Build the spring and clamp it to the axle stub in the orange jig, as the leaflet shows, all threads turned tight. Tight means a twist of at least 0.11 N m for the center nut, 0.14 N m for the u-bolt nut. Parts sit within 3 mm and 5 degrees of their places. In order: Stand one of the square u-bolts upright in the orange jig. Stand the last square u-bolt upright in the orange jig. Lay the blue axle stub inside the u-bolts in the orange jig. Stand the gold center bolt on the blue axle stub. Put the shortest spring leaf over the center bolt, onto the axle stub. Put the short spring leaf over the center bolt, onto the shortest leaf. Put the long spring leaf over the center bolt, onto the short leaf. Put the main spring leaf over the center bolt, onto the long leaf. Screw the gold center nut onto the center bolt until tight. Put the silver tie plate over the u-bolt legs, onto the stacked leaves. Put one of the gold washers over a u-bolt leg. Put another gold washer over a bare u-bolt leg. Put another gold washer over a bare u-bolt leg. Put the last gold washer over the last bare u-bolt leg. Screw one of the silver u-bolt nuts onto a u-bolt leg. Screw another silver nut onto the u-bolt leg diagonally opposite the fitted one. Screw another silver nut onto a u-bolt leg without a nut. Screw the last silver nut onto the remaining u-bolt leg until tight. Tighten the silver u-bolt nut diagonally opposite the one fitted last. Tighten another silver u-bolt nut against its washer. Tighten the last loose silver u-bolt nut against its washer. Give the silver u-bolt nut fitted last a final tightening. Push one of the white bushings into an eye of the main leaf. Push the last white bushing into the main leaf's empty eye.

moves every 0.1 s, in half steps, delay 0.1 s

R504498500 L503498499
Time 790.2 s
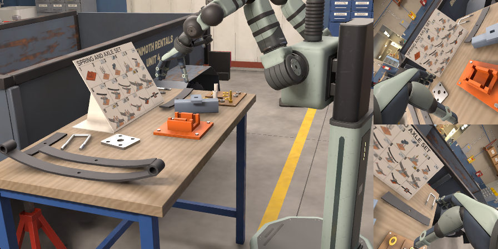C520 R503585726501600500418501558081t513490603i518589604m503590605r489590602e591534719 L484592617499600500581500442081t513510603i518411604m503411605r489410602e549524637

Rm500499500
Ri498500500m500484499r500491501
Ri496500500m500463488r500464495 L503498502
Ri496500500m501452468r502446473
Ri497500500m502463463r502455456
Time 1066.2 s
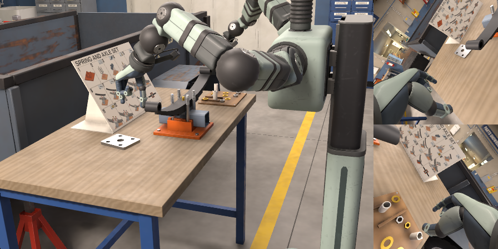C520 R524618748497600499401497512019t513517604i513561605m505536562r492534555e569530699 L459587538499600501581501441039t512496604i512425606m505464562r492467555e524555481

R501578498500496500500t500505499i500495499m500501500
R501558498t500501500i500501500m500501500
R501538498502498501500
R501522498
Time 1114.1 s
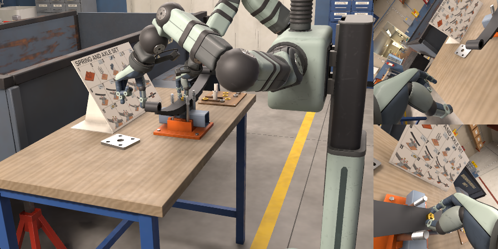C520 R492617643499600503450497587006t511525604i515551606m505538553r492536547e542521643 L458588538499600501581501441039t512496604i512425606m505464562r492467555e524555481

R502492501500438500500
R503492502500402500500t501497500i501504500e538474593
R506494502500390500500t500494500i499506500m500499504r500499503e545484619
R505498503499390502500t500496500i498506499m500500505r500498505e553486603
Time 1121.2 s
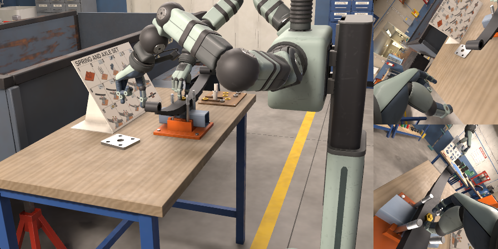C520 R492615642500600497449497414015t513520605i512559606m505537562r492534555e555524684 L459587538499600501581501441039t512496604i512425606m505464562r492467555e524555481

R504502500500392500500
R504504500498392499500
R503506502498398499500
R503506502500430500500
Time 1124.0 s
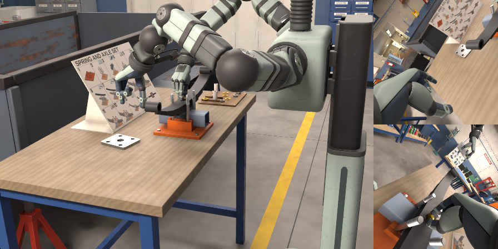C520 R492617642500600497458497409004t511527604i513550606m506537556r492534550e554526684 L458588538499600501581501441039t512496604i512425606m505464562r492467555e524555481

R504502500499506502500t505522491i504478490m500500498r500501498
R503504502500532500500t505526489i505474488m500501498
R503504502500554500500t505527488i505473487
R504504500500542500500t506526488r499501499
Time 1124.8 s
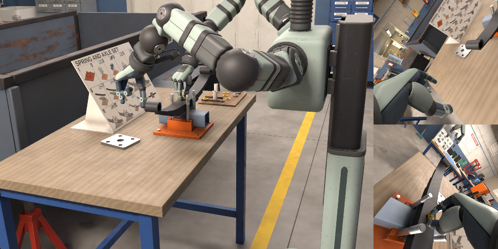C520 R492617642499600497435497424005t512527604i514550606m506538553r491536547e557524685 L459587538499600501581502441039t512496604i512425606m505464562r492467555e524555481

hold
R503504502500536500500
R503506502500566500500
R504504500500550500500
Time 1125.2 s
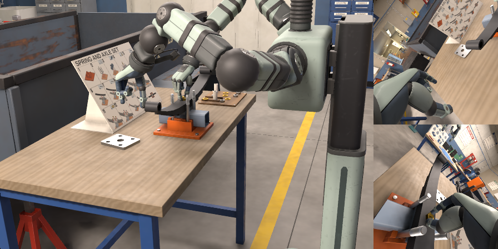C520 R492617642498600497423497436005t512527604i514550606m506538553r491536547e557523684 L459587538499600501581501441039t512496604i512425606m505464562r492467555e524555481

Rt508527488r500501500
R503504502501504498500
hold
hold
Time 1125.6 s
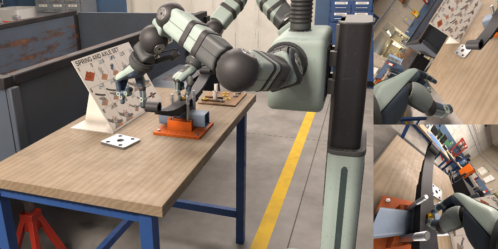C520 R492617642498600498414497449005t513527604i514550606m506538553r491537547e558520682 L458587538499600501581501441039t512496604i512425606m505464562r492467555e524555481

R504504500500500500500
R504504500500510500500
R504506500500538500500
R504506500501554498500
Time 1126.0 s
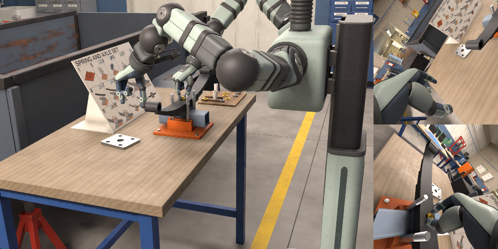C520 R492617642498600498411497454005t513527604i514550606m506538553r491537547e558520682 L459587538499600501581501441039t512496604i512425606m505464562r492467555e524555481

R504504500501538498500
R504504500500514500500
hold
hold
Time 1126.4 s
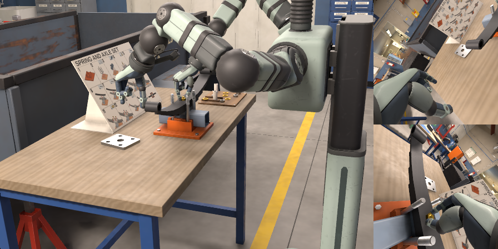C520 R492617642497600499403497475005t512527604i514550606m506538553r491537547e557517676 L459588538499600501581502441039t512496604i512425606m505464562r492467555e524555481

R504506500501540498500
R506506499501572498500
R506504499500556500500
R504504500500522500500
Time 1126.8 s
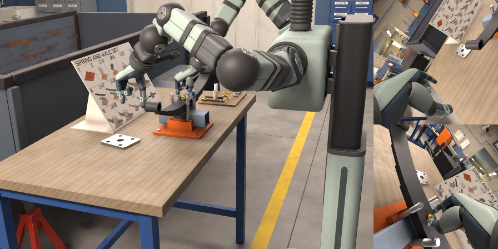C520 R492617642497600500400497500005t511527604i514550606m506538553r491537547e555514667 L459587538499600500581501441039t512496604i512425606m505464562r492467555e524555481

Rt512527488i504474487
hold
R503504502501506498500
R504506500501530498500
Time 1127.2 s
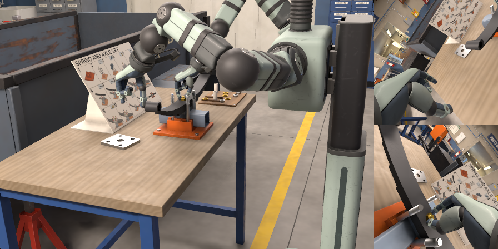C520 R492617642497600500400497509004t510527604i514550606m506538553r491537547e554513664 L459587538499600500581501441039t512496604i512425606m505464562r492467555e524555481

R504506500501550498500
R504504500501540498500t513527487
R506504502500518500500
hold
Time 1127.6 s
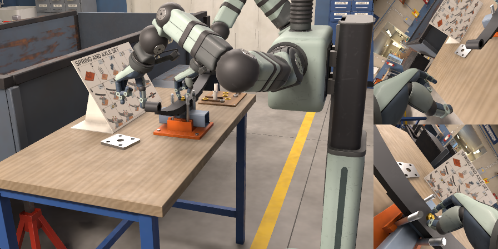C520 R492617642497600502405497532004t509527604i514550606m506538553r491537547e551513654 L458588538499600501581502441039t512496604i512425606m505464562r492467555e524555481

hold
Rt515528487
R506504502499506497500
R506504502499518497500
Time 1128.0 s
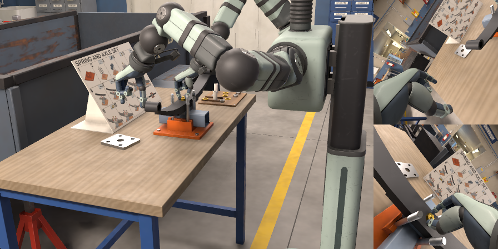C520 R492617642497600501406496534004t510527604i514550606m506538553r491537547e551513653 L459587538499600501581501441039t512496604i512425606m505464562r492467555e524555481

R506504502499524497500
R506504502501518498500
hold
hold
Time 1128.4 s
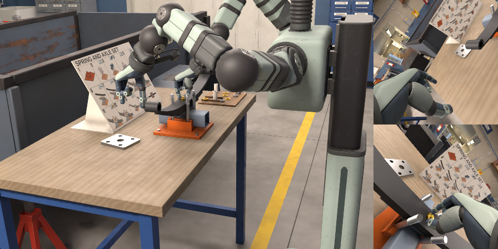C520 R492617643497600502411497545005t511527604i514550606m506538553r491537547e550513649 L458588538499600501581502441039t512496604i512425606m505464562r492467555e524555481

hold
hold
R506506502498506499500
R508506503498510499500
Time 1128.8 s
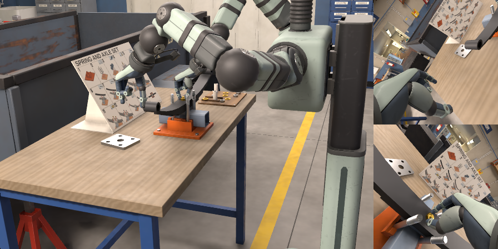C520 R492617643497600502411497546005t512527604i514550606m506538553r491537547e550513649 L458587538499600501581502441039t512496604i512425606m505464562r492467555e524555481

hold
R506504502501504498500
Rt513528487
hold
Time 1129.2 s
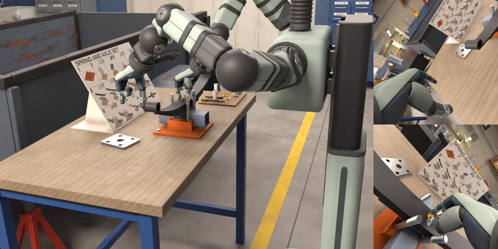C520 R492617643497600502413497549005t512527604i514550606m506538553r491537547e550513648 L458588538499600501581502441039t512496604i512425606m505464562r492467555e524555481

hold
R508506503499506497500
R508506503499510497500
hold
R508506503500504500500
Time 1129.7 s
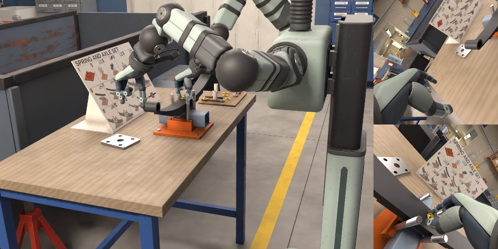C520 R492617643498600502415497552005t513526604i514550606m506538553r491537547e550513647 L458588538499600501581502441039t512496604i512425606m505464562r492467555e524555481

hold
hold
R508506503499516497500
R509506501499526497500
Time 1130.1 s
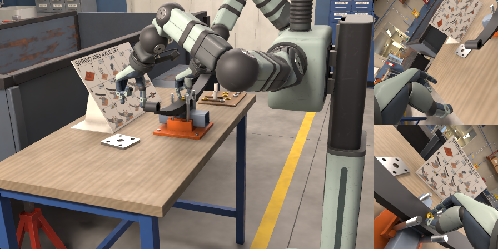C520 R492617643497600502415496553005t513526604i514550606m506538553r491537547e550513647 L459587538499600501581502441039t512496604i512425606m505464562r492467555e524555481

R507506500501522498500
hold
hold
hold
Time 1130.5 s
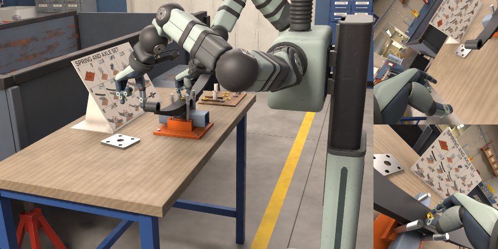C520 R492617643498600503422496563005t513526604i514550606m506538553r491537547e549514643 L458588538499600501581502441039t512496604i512425606m505464562r492467555e524555481

R509506501499514497500
R507506500499526497500
R500504493499520502500t498525489i505475487
hold
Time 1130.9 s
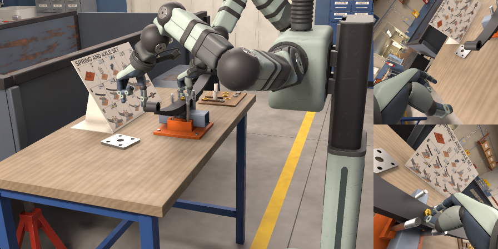C520 R494617644499600503428497570001t519529604i514547605m506538553r491537547e548515641 L459587539498600500581502441039t512496604i512425606m505464562r492467555e524555481

hold
hold
Rt504510495i504479488
Ri504480489
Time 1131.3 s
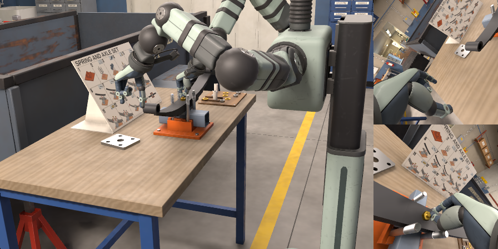C520 R493617645498600504431496572000t511542599i514542603m506538553r491537547e548515640 L458588539499600500581501441039t512496604i512425606m505464562r492467555e524555481

Rt505509496i504481490
R503498488t504500500i502491495m500500502r501499502
R503494488t503486504i499507500m500499504r500499504
R502490489t503478505i498515501m500499508r501497506
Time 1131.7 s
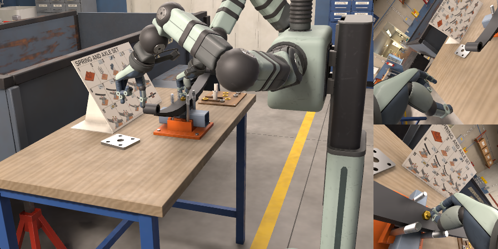C520 R493617645498600504431496572000t509542599i515544604m506538553r491536548e548515640 L458587538499600501581501441039t512496604i512425606m505464562r492467555e524555481

R501488491t503478505i498515501m500499507r500498506
R499492490498500499500t504481504i498513501r500499505
R499496494498500499500t501492501i499505500m500500503r500500503
R497500493t500498500i499500500
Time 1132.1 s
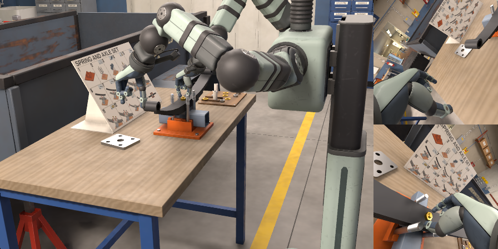C520 R492615642499600503431497572017t513519605i513560605m506537561r492534555e549514640 L459587538499600501581502441039t512496604i512425606m505464562r492467555e524555481

R497500493498500499500t500502500i500498500
R499500494498500499500
R500498496
hold
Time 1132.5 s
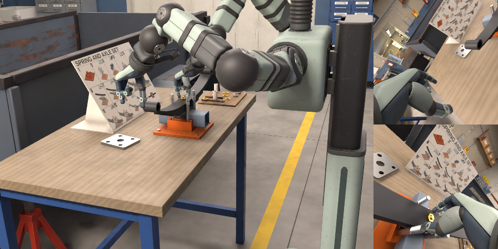C520 R492615641499600502431498572016t513519605i512559605m506537562r492534555e548515639 L458587538499600501581501441039t512496604i512425606m505464562r492467555e524555481

hold
R502500501
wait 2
R506506506501500503500t500501500
R507512512501498503500i500499500
R508508510501494503500
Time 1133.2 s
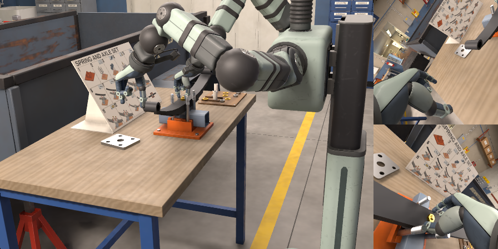C520 R491615641499600502431498572016t513520605i513559605m506537562r492534555e548515639 L458587538499600501581502441039t512496604i512425606m505464562r492467555e524555481

R504498505500484500500
R502494504500448500500
R502492504500414500500
R505492503499400502500
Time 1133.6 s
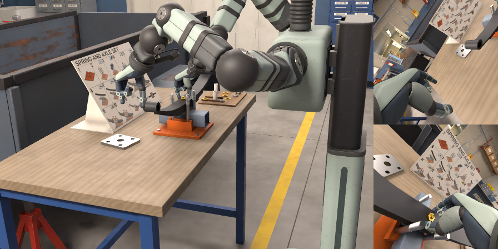C520 R492616642498600502419498558014t513521605i513558605m506537562r492534555e550513644 L458588538499600501581502441039t512496604i512425606m505464562r492467555e524555481

R503494502499402502500e533498604
R502498501502404501500e529510592
R500496500502400501500
R502498501500396500500
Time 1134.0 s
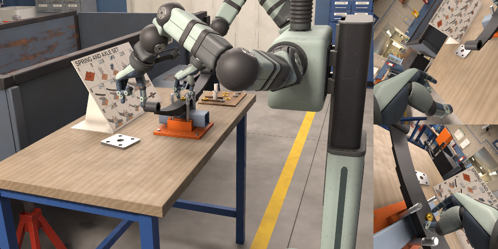C520 R492616642498600499400498500014t513521605i513558605m506537562r492534555e557512666 L459587539498600500581502441039t512496604i512425606m505464562r492467555e524555481

R502498504499390502500
R503500502499384502500
R502498501499382502500
R502498501500382500500
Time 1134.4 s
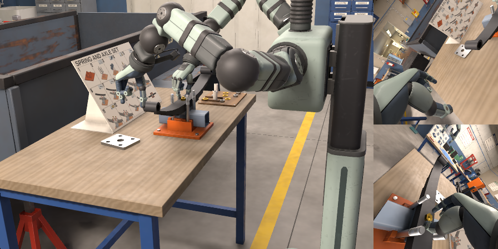C520 R492615642499600497436497423014t513521605i513558605m506537562r492534555e557521681 L459587538499600501581502441039t512496604i512425606m505464562r492467555e524555481

R503500499502380501500
R504504500500382500500
R504506500500382500500
R503506502500390500500
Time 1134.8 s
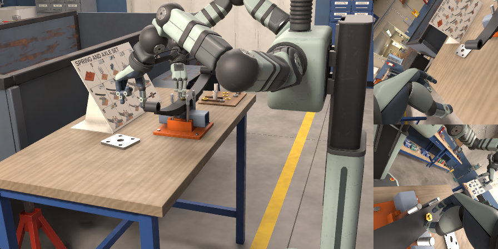C520 R492615642501600496507496400014t513521605i513558605m506537562r492534555e544531677 L458588538499600501581502441039t512496604i512425606m505464562r492467555e524555481

R504504500500426500500
R504502500501464498500
hold
R505500503500498500500
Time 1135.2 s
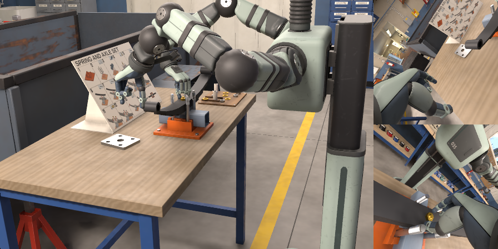C520 R492617642503600497568495427014t513521605i513558605m506537562r492534555e535539668 L458588538499600501581501441039t512496604i512425606m505464562r492467555e524555481

hold
hold
hold
R504502500500528500500t500504500i500497500
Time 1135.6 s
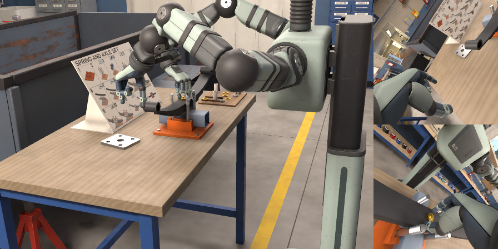C520 R492617642503600497569495427014t512521605i513558605m506537562r492534555e535539668 L459587538499600501581502441039t512496604i512425606m505464562r492467555e524555481

R504502500500554500500t500505500i500495500
R506504502500566500500
R505506503500564500500t501505500i500495500
R506506502498542499500t502501500i501495500
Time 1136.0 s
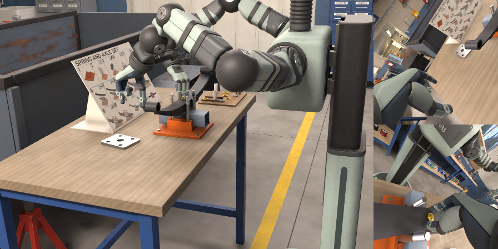C520 R492617642502600496544496410009t511524605i513555605m506537562r492534555e539535673 L459587538499600501581501441039t512496604i512425606m505464562r492467555e524555481

Ri501495500
Rt504506498i501495498
R503506502501502498500t504518495i502486495m500500498r500500498
Rt505527490i504478490m500500497
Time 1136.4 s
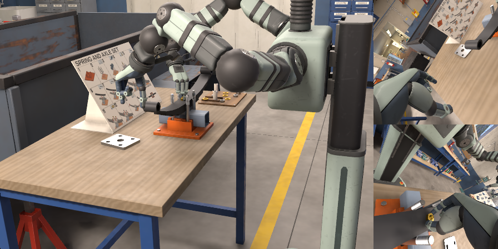C520 R492617642501600496526496404007t510525604i513551605m506537562r492534555e542532675 L458588538499600501581502441039t512496604i512425606m505464562r492467555e524555481

R506504502498502499500t505527489i504477489r500500497
R504504500498506499500t506526489i505476488m500500497
R504504500498514499500m500500497r500500498
R504504500500532500500r500500498
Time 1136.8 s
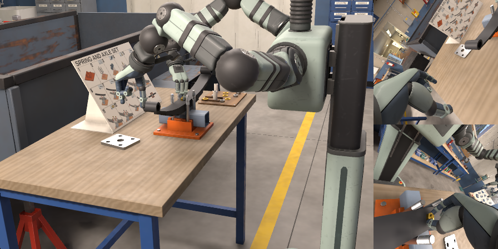C520 R492617642502600496524496403004t510528604i513551605m506537559r492534553e542532675 L458588538499600501581501441039t512496604i512425606m505464562r492467555e524555481

R504504500500546500500m500500497r500500498
R504504500500536500500
Rm500500498r500500498
Rt510525489m500500498r500500498
